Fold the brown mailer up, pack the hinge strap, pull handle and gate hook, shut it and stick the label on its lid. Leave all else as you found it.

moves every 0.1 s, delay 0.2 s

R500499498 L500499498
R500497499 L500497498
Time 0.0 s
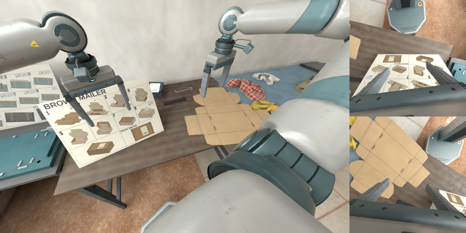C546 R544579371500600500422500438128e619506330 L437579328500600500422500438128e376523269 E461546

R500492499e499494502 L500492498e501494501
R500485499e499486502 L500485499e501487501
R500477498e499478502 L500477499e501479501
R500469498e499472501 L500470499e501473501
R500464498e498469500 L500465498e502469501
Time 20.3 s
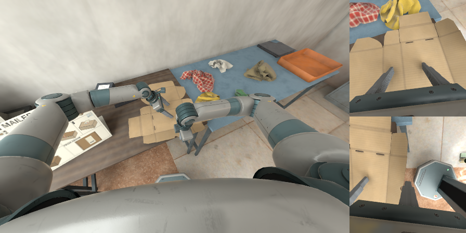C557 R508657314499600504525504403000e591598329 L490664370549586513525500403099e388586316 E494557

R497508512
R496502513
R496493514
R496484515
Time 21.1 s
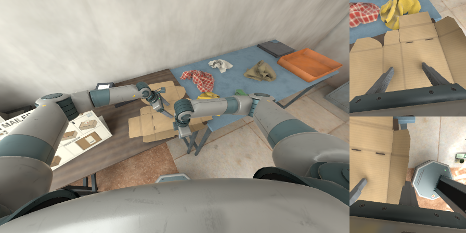C557 R507658320500600499525499403000e591598330 L490664370549586513525500403099e388586317 E494557

R487486550513500504500
R488498549517500505500
R490507540518500505500
R492512535517500505500
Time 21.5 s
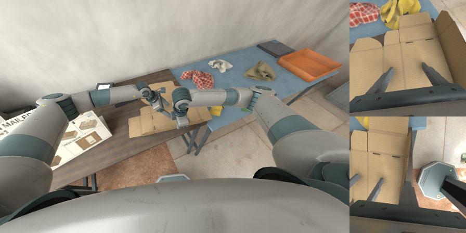C557 R504651332499600506525507403000e589592334 L490664370549586513525500403099e388586317 E494557

R492517532513500504500
R493522529510500503500
R495526524
R496527517
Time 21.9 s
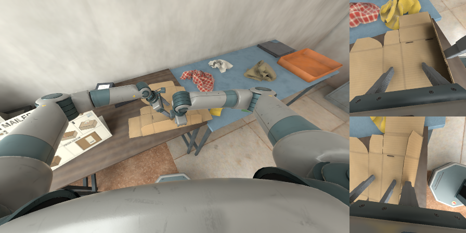C557 R501655343494597523524524406000e589593333 L490664370549586513525500403099e388586316 E494557

R498523512502500500500
R498521510
R499519508
hold
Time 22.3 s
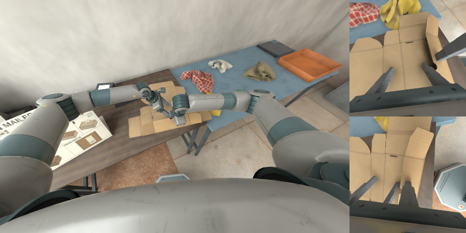C557 R500659348493596527524528407000e589596333 L490664371549586513525500403099e388586318 E494557

hold
hold
hold
hold
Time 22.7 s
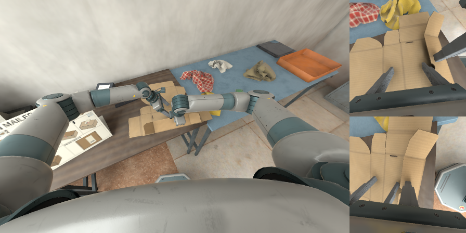C557 R500660348493596527524528407000e589596333 L490664371549586513525500403099e388586318 E494557

hold
hold
hold
hold
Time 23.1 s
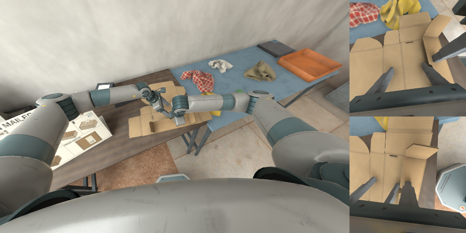C557 R500661348493596527524528407000e589596332 L490664371549586513525500403099e388586317 E494557

R504494496496500499500
R509481488492500498500
R518473475487500497500
R528472463486500496500
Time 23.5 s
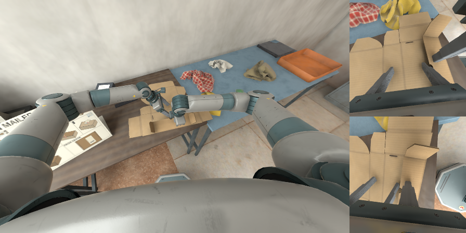C557 R500661348493597525524526407000e589596332 L490664370550586513525500403099e388586317 E494557

R537483457490500498500
R544497456495500501513
R549509461500499503500
R553515469502499505516
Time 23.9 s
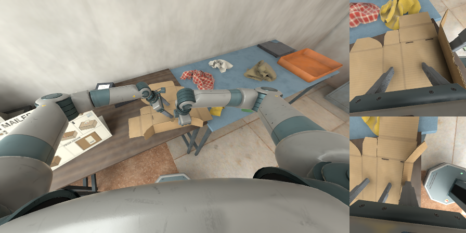C557 R508653337496599513525514404000e594592332 L490664370550586513525500403099e388586316 E494557

R556518479503499505500
R557518489503500505516e568489454
R552514503
R544509515501500502517
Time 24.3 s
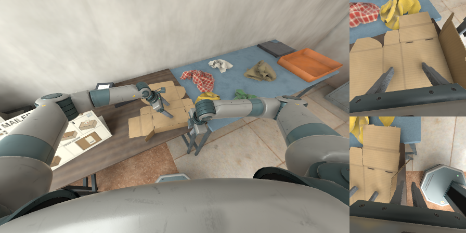C557 R525658328491598515525517405039e613593321 L490664370549586513525500403099e388586316 E494557

R531504527
R518503534500500500517
R503502535
R491502533500500499500
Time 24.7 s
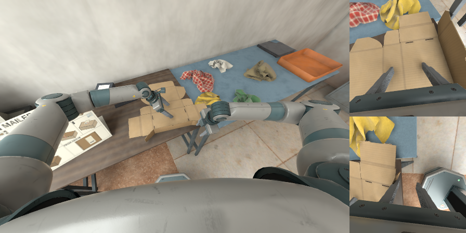C557 R538661333488598516525519405072e629588310 L490664370549586513525500403099e387586316 E494557

R475502527498500498500
R463502522494501495500
R454501510490501493500
R451500499488501491489
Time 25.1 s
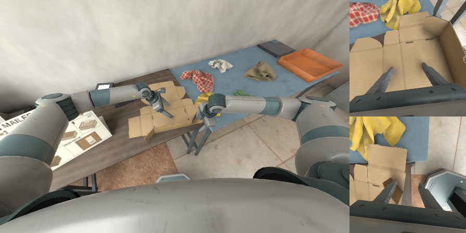C557 R535662342489598515525517405075e626587313 L490664370549586513525500403099e387586316 E494557

R453500490489500492500
R459501486492500494466
R469501489
R480501493
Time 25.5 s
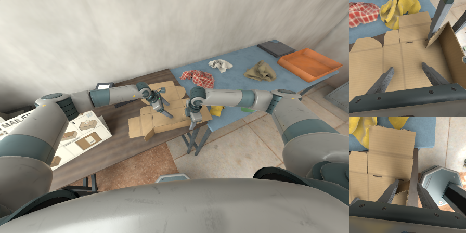C557 R520662343498600503525503403049e608590326 L490664370549586513525500403099e388586316 E494557

R489500497
hold
hold
R500499499500500500478
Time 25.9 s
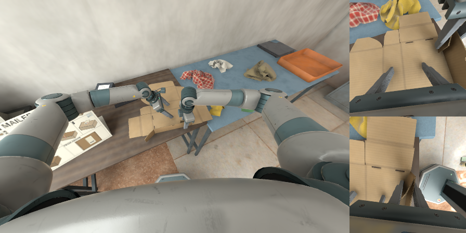C557 R514663340500600500525500403030e598592330 L490664370549586513525500403099e388586316 E494557

R500500500e499497502
hold
R500500500500499500496
hold
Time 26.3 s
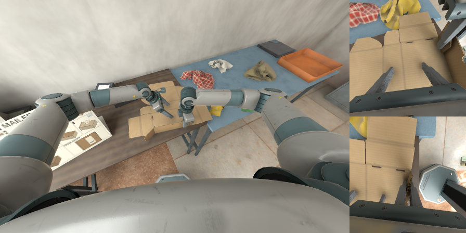C557 R513663340500600500525500403010e598592330 L490664370549586513525500403099e388586316 E494557

hold
R500500500500499500504
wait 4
R504500503500499500533
R509500506500499500540
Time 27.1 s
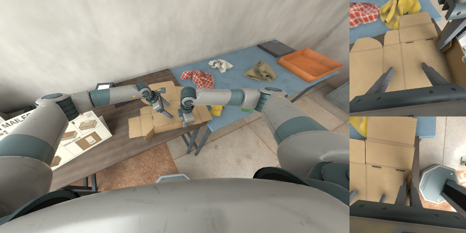C557 R513663341500600500525500403010e598591330 L490664370549586513525500403099e388586316 E494557

R522499510500500500529
R535498514500501500500
R547497519500505500500
R552497524500510500494
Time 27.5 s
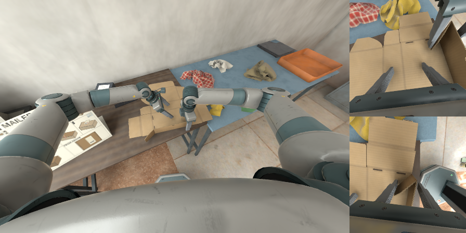C557 R517663343500600500525500403069e600590330 L490664370550586513525500403099e388586316 E494557

R547497528500520500500
R537498530500530500487
R526499533500536500500
R518500535500540500488
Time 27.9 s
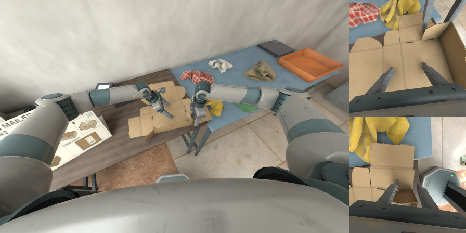C557 R532662350500600500512500401052e612587325 L490664370549586513525500403099e387586316 E494557

R510501537500540500500
R506501538500541500488
R501501538500541499500e484503509
R499501539501541499487e481503511
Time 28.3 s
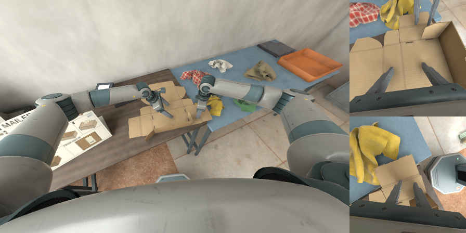C557 R538662361500600500470500405028e614587323 L490664370549586513525500403099e388586316 E494557

R498501539501541499500e479503512
R497501539501541500486
R497501539501541500500
R497502539501540500500
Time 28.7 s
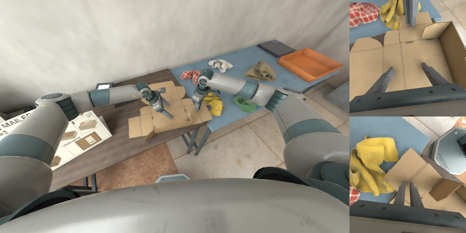C557 R538662374500600500431500427000e609588326 L490664370549586513525500403099e388586316 E494557

R497502540501536500500
R497502538500530500500
R498501528501520500500
R499500516
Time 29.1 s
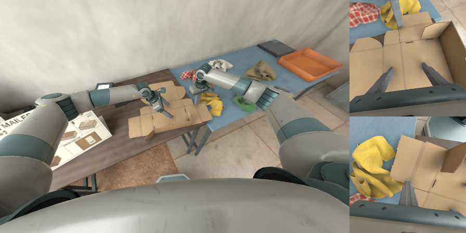C557 R537663386500600500407500462000e601589329 L490664370549586513525500403099e388586316 E494557

R500500506501504500500
hold
hold
hold
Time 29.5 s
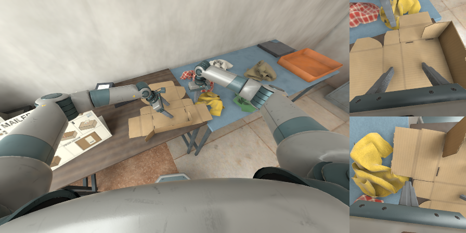C557 R537663392500600500403500475000e597590332 L490664370549586513525500403099e388586316 E494557

hold
hold
R500500500
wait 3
R498503499
R496507498
R495509497
R496508498
R497505498
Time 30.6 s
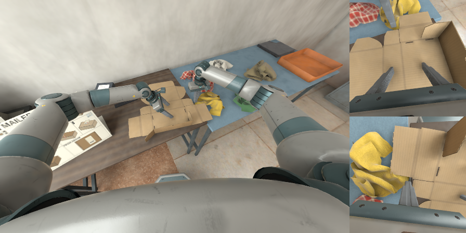C557 R536664392500600500403500475000e596590331 L490664370549586513525500403099e388586316 E494557

R497503499
R496501499
R494500498
R494495498
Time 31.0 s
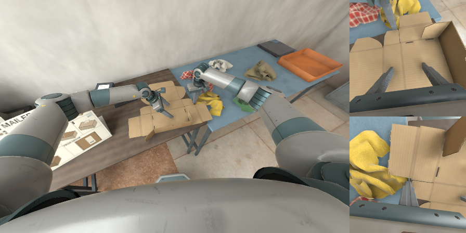C557 R535666391500600500403500475000e595591331 L490664370549586513525500403099e388586316 E494557

R495489498
R493480498
R490474497
R486470496e496486508
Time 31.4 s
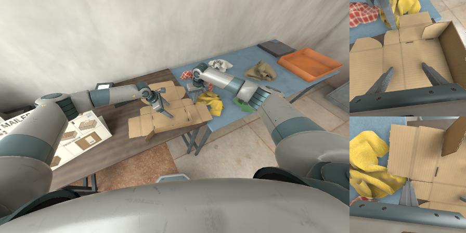C557 R534665391501600500403501475000e594591332 L490664370549586513525500403099e387586316 E494557

R481470495
R476472493
R471475492
R466481492499500504500
